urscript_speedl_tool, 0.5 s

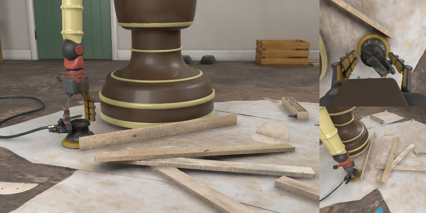R -309 419 1423, 3 100 4, -53 5 -85, 104. Camera 505, 0 25 97, 100 1 0

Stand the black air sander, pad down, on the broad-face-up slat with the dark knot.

speedl(in_tool([0.000, 0.000, 0.019, -0.03, 0.00, 0.00]), a=5)
rq_move(54)
